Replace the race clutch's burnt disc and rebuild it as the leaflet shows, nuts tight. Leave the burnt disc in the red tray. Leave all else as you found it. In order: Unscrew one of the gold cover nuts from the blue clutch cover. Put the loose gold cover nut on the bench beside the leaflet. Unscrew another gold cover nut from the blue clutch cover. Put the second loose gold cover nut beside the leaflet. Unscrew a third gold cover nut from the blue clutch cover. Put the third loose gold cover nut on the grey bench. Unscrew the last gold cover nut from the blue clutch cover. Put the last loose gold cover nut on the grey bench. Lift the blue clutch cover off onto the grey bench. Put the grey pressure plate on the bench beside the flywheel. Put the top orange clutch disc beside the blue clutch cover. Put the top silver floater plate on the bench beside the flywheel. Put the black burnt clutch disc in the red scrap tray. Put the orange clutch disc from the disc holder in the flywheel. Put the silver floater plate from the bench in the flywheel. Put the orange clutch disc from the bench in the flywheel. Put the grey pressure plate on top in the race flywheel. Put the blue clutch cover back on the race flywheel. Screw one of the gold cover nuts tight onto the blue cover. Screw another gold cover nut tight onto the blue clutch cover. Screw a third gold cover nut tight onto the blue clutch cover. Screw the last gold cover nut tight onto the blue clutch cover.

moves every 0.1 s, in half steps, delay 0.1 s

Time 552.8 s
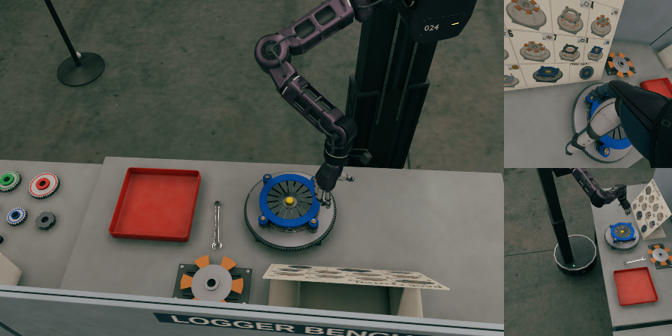C555 R536780426536593507426533442081t513490603i518589604m503590605r489590602l476588586e497707485

R409516554502522521500e480468538
R416508549502520521500e484468530
R425502544502516521500e487470522
R433498538501512519500e489470517
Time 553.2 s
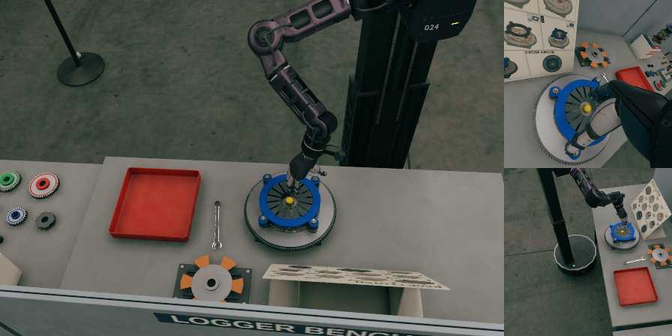C555 R517784436524597504414523455081t513490603i518589604m503590605r489590602l476588586e494701493

R443496530498508518500e492470512
R454494526500506517500e494474507
R463494521499506515500e496480501
R470494516500504511500e496480501
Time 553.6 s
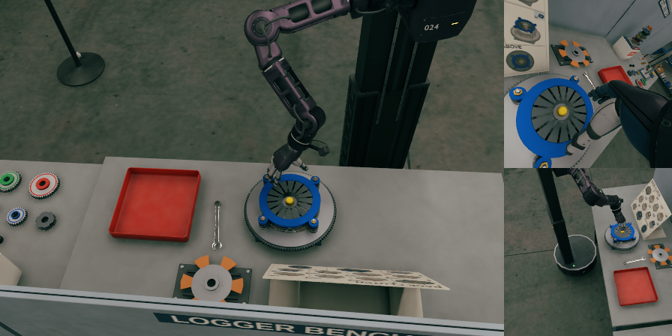C555 R503784443511599502408511461081t513490603i518589604m503590605r489590602l476588586e492694496

R476496511499502509500
R484494508501500508500
R490496506
hold
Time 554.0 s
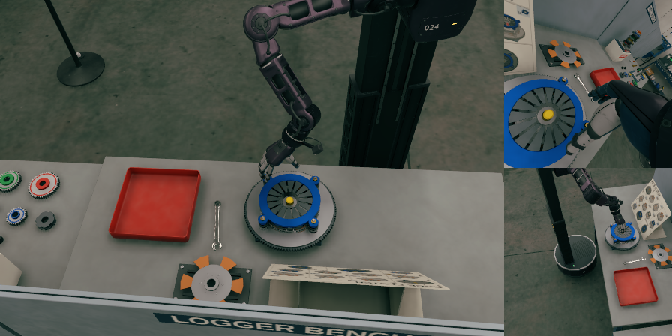C555 R499783445506600502407506463081t513490603i518589604m503590605r489590602l476588586e491692496

hold
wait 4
R504498500
hold
hold
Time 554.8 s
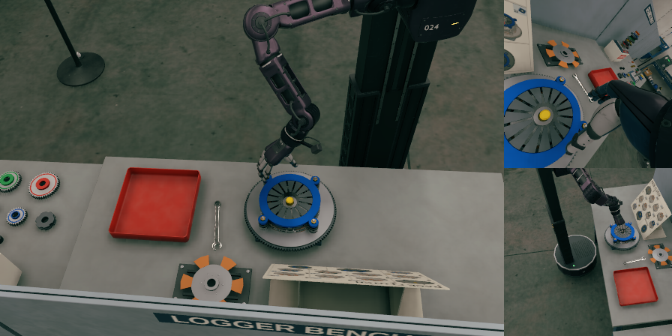C555 R498783446505600502407506463081t513490603i518589604m503590605r489590602l476588586e491691495

hold
Rm500498500
Ri498500500m500484499r500491501l500498501
Ri496500500m500463488r500464495l502480506
Ri496500500m501453468r502446473l505455497
Ri497500500m502464463r502456456l506448474
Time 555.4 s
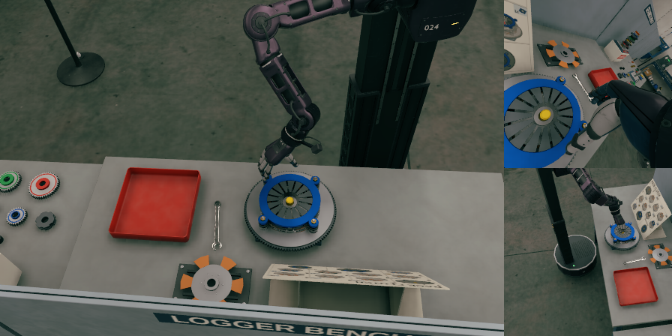C555 R498782446505600502407506463074t513490603i515589604m503563600r489567602l477576590e491691495

Rm502483472r502478462l504466460
hold
Rm500498494r500500495l500499487
Rt500501500i500499500m500500496r500501496l500501495
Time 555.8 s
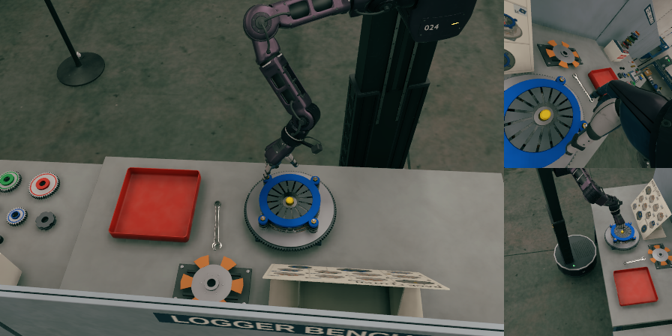C555 R498782446505600502407506463061t513489603i513589604m505537566r491533559l482533553e491691495

R505502502499492503500t500508501i499491500
R514506508497478503500t500512496i500487494
R520508512495466504500t500515490i500485488r500500499
R520508514494460502500t500513487i500488488
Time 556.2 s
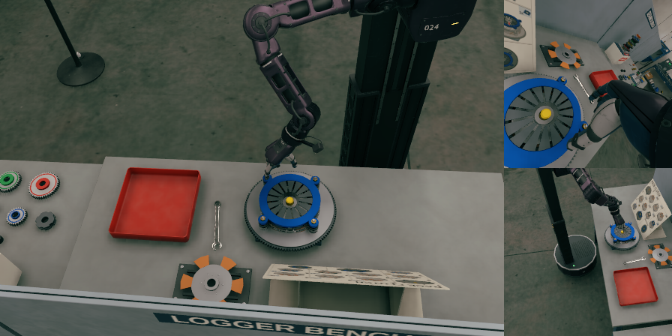C555 R499783446504600502410504457049t513497604i513580604m505537563r491534556l482533550e491691495

R521508516496460501500t500511490i500490493
R520508514496460501500t501511494i501490497
R520508514497460503500t501510498i501491499
R520508514495460504500t501510500
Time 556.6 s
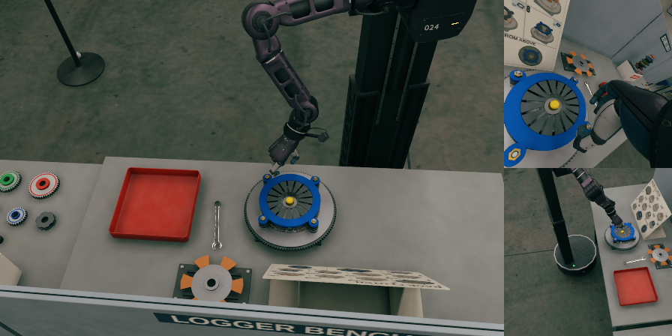C555 R503785449502600499426501433023t514514591i513563592m505537563r491534556l482533550e491687494

R522508513495462504500t500507499i501494498m500500499r500500498l500500499
R520510514496462501500t499500500i501495500m500499500r500500499l501500500
R520510514496460501500t500503499i500496499m500500499
R520508514496460501500t501509496i502486495m500500498r500500499l500500499
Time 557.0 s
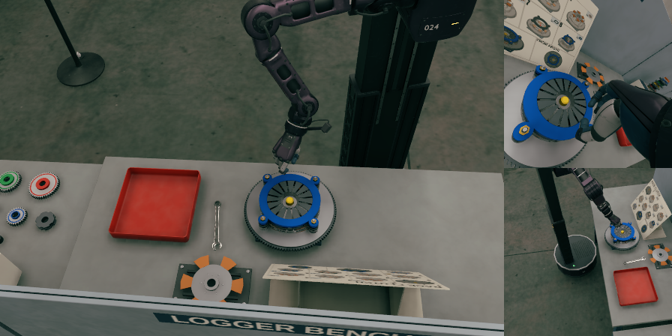C555 R506786451500600497443498418012t514522590i515556590m505537562r491534555l482533549e491686494

R521508516497460503500t501502500i500499501m500501500r500500501l500500501
R520508514495460504500t500502499i500497500m500500501r500500501l500499500
R520510514495460504500t500497502i499506503r500500501l500500501
R520510514496462501500t500499501
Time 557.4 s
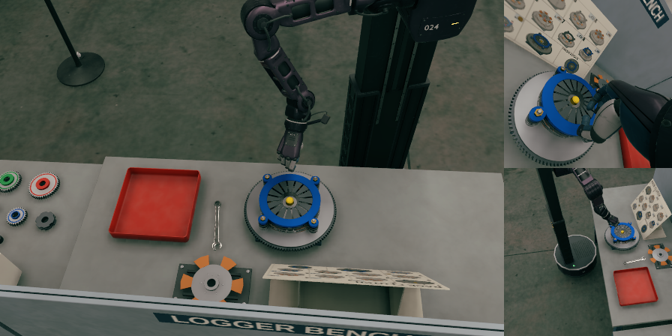C555 R510788454499600494471494404006t514525589i515551590m505537562r492534556l482533550e491686495

R518508514496462501500
R518508514497462503500
R517506511497470503500
R510504505498484501500
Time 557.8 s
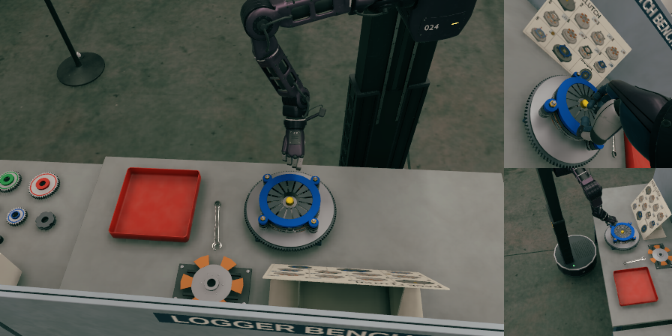C555 R513790457499600492496492400008t514524590i515554591m505536562r492534556l482533550e491687495

hold
hold
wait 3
R503498497
hold
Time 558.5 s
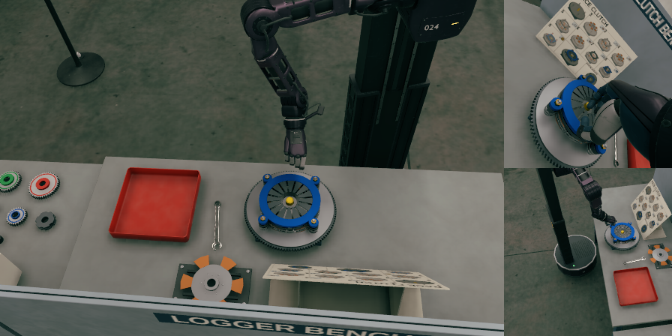C555 R514791457500600491500491400008t514524590i515554591m505536562r492534556l482533550e491687495

hold
hold
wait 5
R513508495502516499500
R522516490504530499500
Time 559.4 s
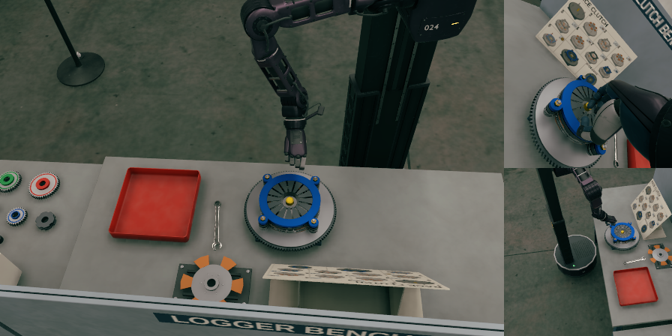C555 R514790457500600491500491400008t514524590i515554591m505536562r492534556l482533550e491688496

R529522487506540498500
R531522486506540500500
R532522488508540499500
R531522486508540499500e514572531
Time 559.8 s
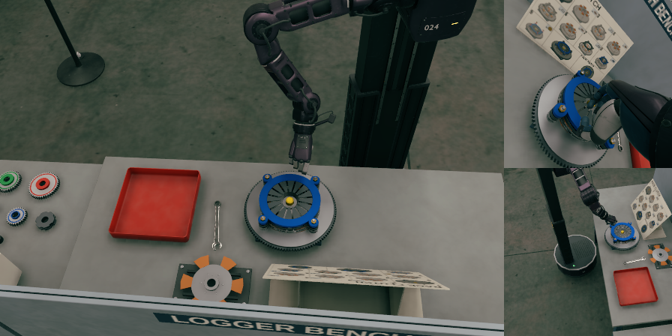C555 R518794455499600494478494403008t514524590i515554591m505536562r492534556l482533550e491696500

R529522487506540498500e519574527
R530520489506538498500
R521512492504524499500
R511506496
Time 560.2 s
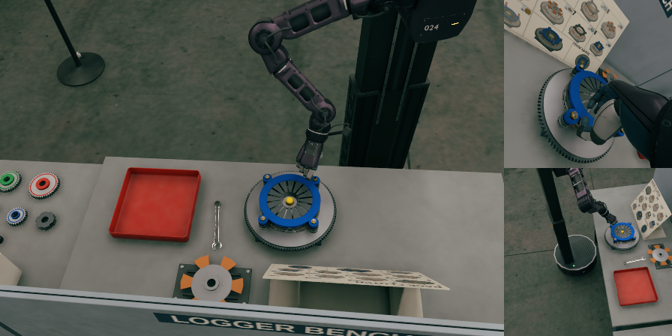C555 R523798452500600499453499412008t514524590i515554591m505536562r492534556l482533550e494710505

R502502499501502502500
hold
hold
hold
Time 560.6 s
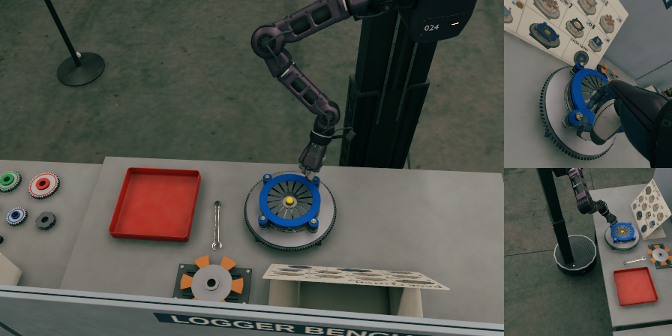C555 R524799452499600500449500414008t514524590i515554591m505536562r492534556l482533550e496713506

R504516499
R504534499
R503534501
R502520499
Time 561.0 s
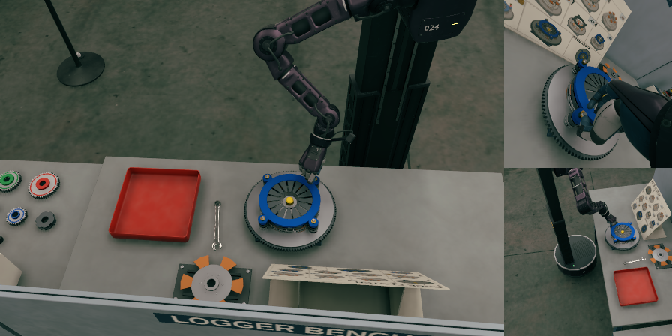C555 R525803452500600500449500414008t514524590i515554591m505536562r492534556l482533550e497716507

R502510499
R502508499
R503508501
R502508499
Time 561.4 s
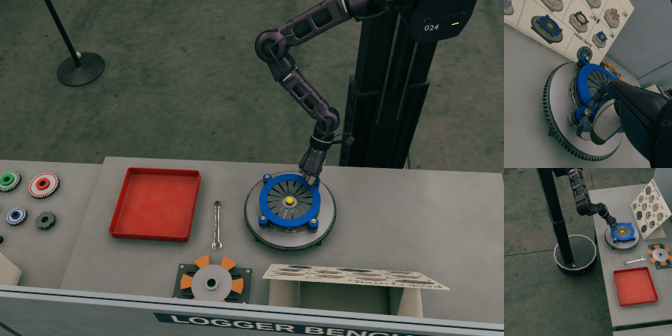C555 R525806452499600500449500414008t514524590i515554591m505536562r492534556l482533550e498719508

hold
hold
R498502518i499501502
R496498529
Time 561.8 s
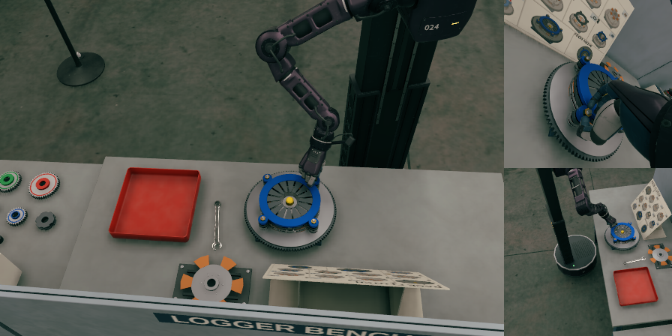C555 R524806453500600500449500414008t514525590i515554591m505536562r492534556l482533550e498719508

R515498516t500499501i499502502
R535500491
R528502466i500499500
R505504457i500496499
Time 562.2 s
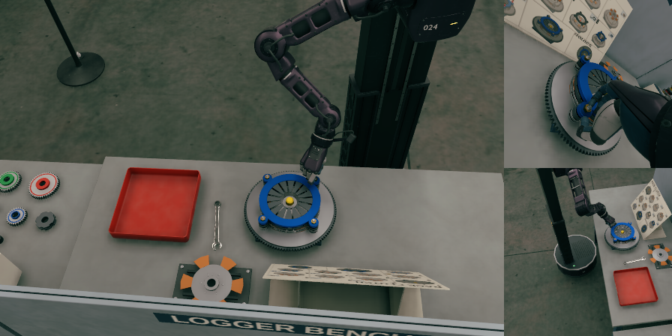C555 R527805453500600500448500414011t514524591i514557592m505536562r492534556l482533550e499721508

R472502477t500501500i500497500
R455500506
R466500534t498504498
R494502545t494506497
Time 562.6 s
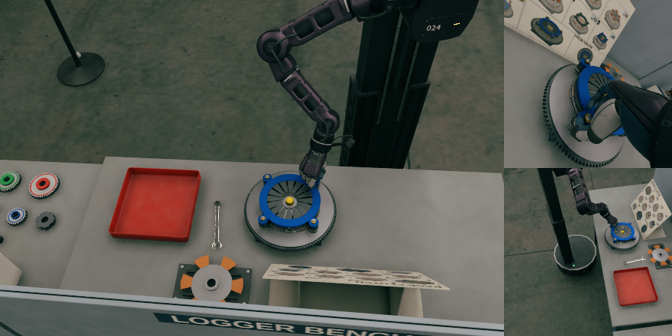C555 R524805451500600500449500414014t523519593i514554592m505536562r492534556l482533550e498719507

R526500522t493508496e505510507
R546502491t498502499e516528496
R533500462i500500499
R510502453t500499501
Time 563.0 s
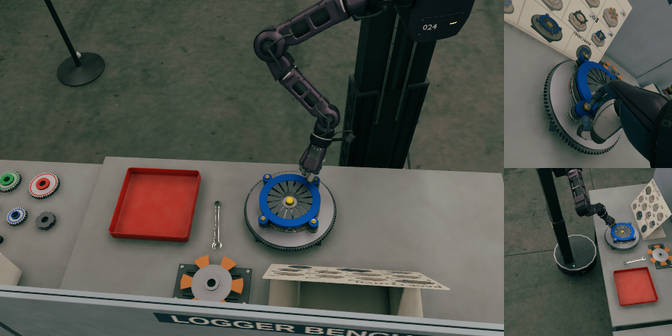C555 R525805454499600500448499415009t514526590i514558592m505536562r492534556l482533550e498719509

R474502478i500497499
R457498510i500499500
R472498539
R498500546
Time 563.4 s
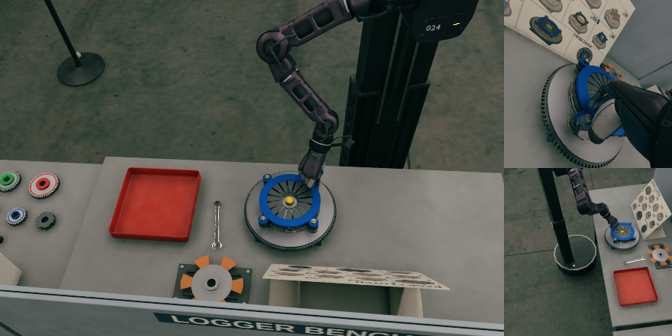C555 R523805451500600500449500414011t519522591i515554591m505536562r492534556l482533550e498718507

R531502520t496502499
R548500490t499500500
R533498462i500500501
R506500455
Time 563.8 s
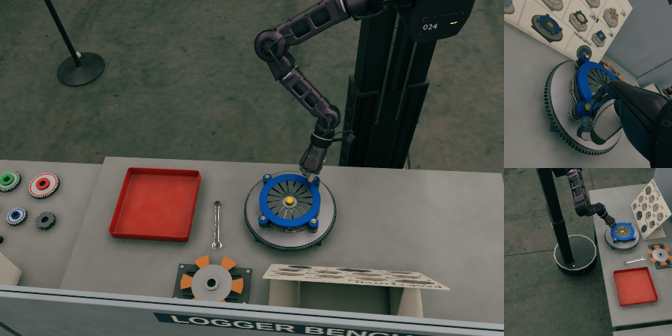C555 R526805453499600500448499414011t514524590i514558592m505536562r492534556l482533550e498719509

R472500477500500500500i500497500
R455500511i500499500
R472500539
R499500543t497503499e491484510
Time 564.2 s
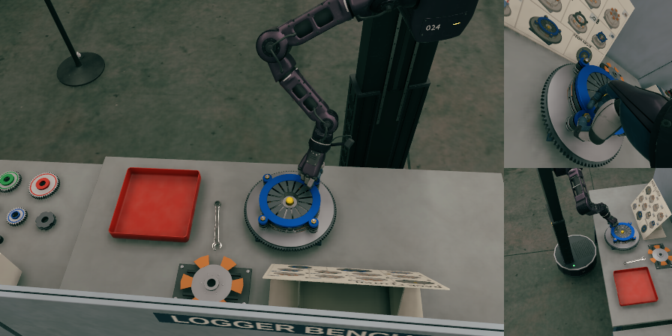C555 R522805452500600500448500414010t516522591i515554592m505536562r492534556l482533550e497717508

R535502519
R549500488i500501500
R531500463
R507502457
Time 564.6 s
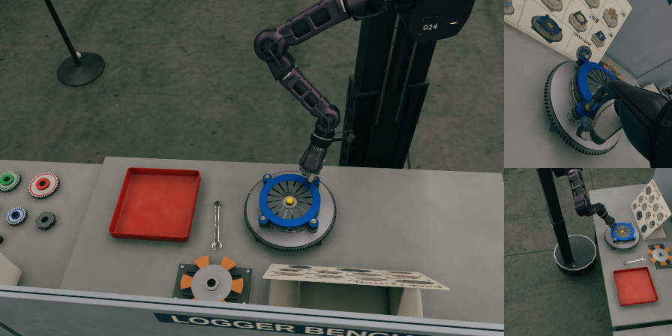C555 R526805453500600499448499414010t514525590i514558593m505536562r492534556l482533550e498719509

R470500477i500497499
R456500508i500499499
R474500538
R499500543
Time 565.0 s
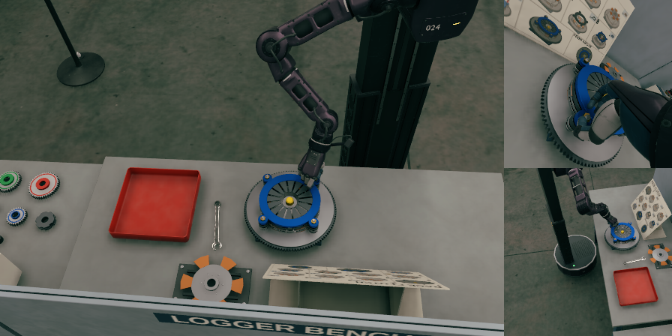C555 R523805451500600500449500414011t518522591i515554591m505536562r492534556l482533550e498718507

R531500520t497502499
R547500488t499500500i500500501
R531498463
R507500457
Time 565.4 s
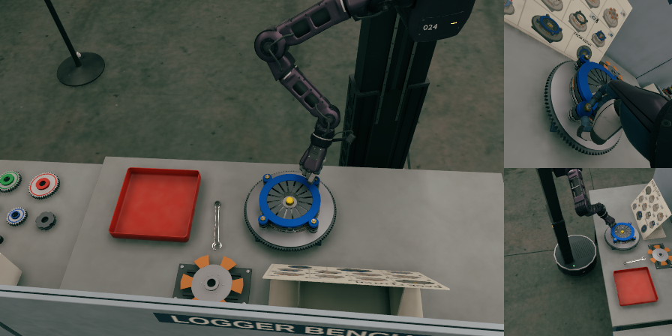C555 R526805453500600499448499414010t514524590i514558592m505536562r492534556l482533550e498719509

R470500477i500497499
R456500508t501500500i500499500
R474500538
R499500543t497503499e492486512
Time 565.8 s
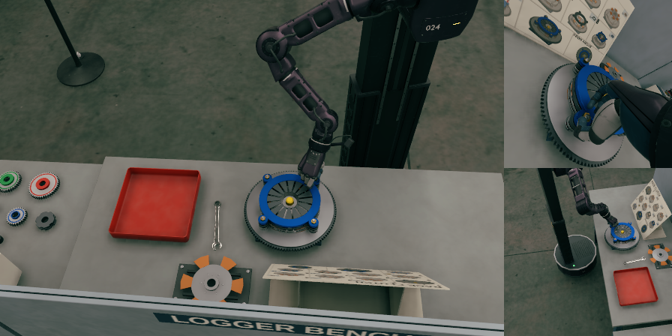C555 R523805451500600500449500414011t518522591i515554592m505536562r492534556l482533550e498718507

R533500519e506512504
R547500488
R531500463
R506502455i501497499
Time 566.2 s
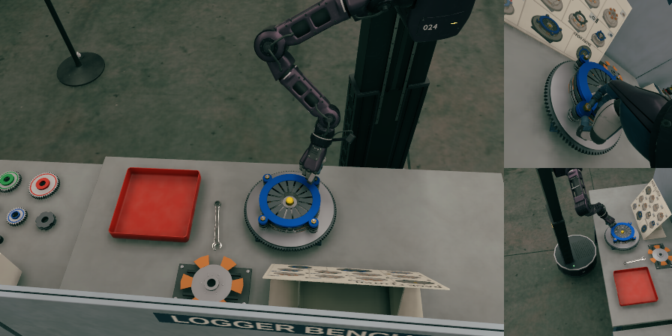C555 R527805452500600500448500414009t514525590i514556592m505536562r492534556l482533550e499720508

R472500477i501497499
R456498508i500499499
R474500538
R499500543
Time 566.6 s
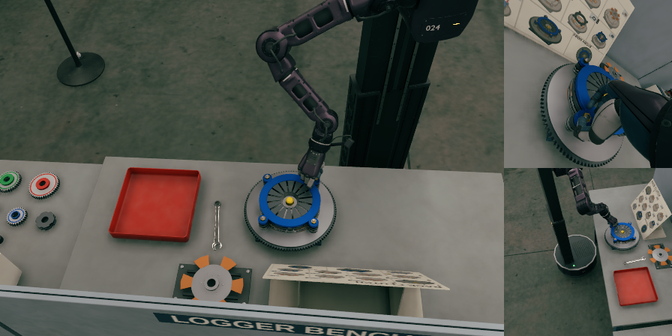C555 R523805451500600500449500414011t518521592i515554591m505536562r492534556l482533550e498718507

R533500519i500501500
R549500488
R531500463
R505500457i501496499
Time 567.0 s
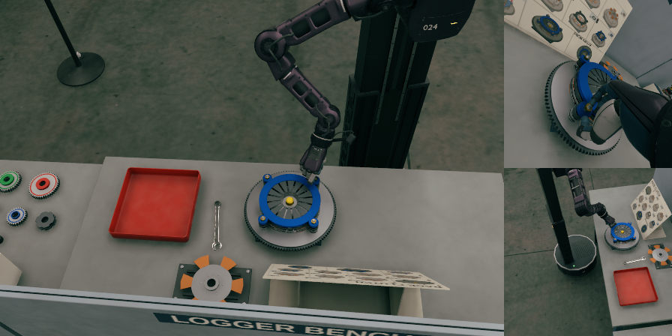C555 R527805453500600500448500414010t514525590i514558592m505536562r492534556l482533550e498719509

R471498479i500497500
R456498508i500499500
R474500538
R501500542
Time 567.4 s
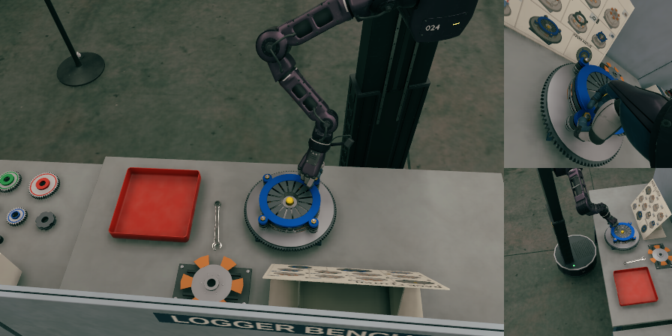C555 R523805451500600500449500414011t517522591i515554591m505536562r492534556l482533550e498718508

R533500519t498502499e507512506
R547500488e515528494
R530498461
R505500457
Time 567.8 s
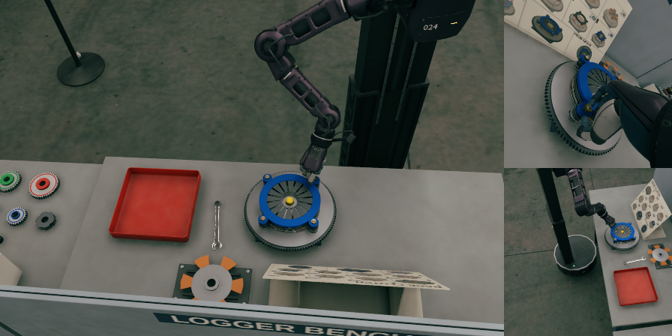C555 R526805453500600500448499414010t514524590i514558592m505536562r492534556l482533550e498719509

R471500479
R457500510
R474500538
R499498543
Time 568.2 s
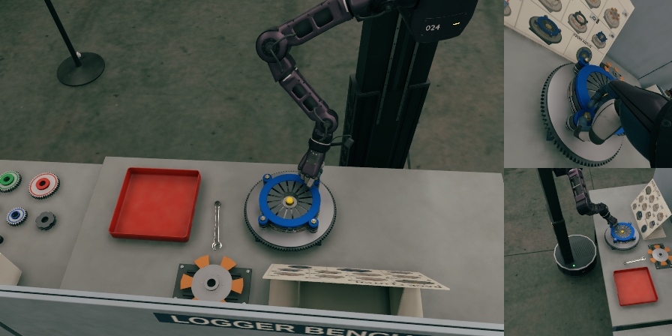C555 R522805452500600500448500414010t516523591i515555591m505536562r492534556l482533550e497717508

R533500519
R549500488
R530500461
R504500455
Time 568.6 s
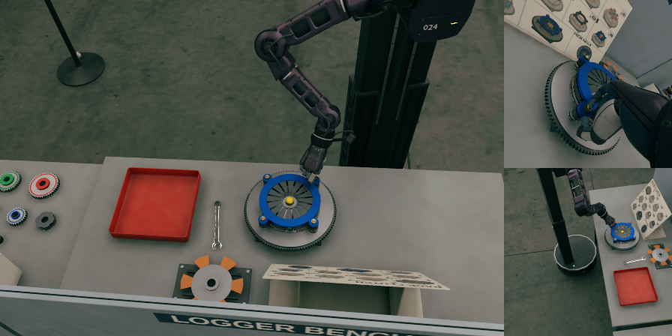C555 R527805453500600499448500414011t514524590i514558592m505536562r492534556l482533550e498719510

R470500477i500497499
R453498507i500499500
R462500519
hold
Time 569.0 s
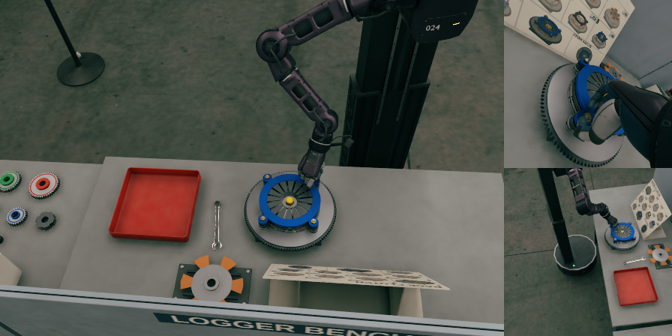C555 R522805451500600500448500414011t517522592i515554591m505536562r492534556l482533550e498717508

R490500497t497504499
Rt499502500
Rt500501500
Rt501499500
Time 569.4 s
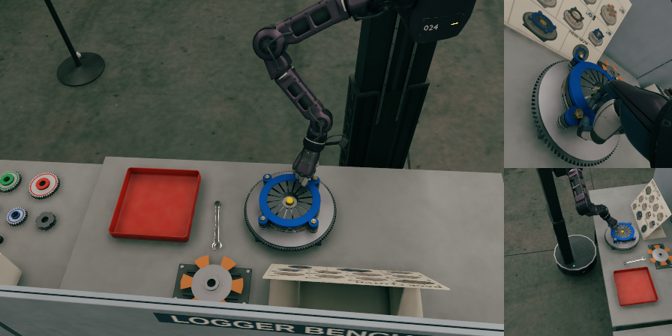C555 R520805451500600500449500414008t514525591i515554592m505536562r492534556l482533550e497717508

R503500503
R503500503
R503500503
hold
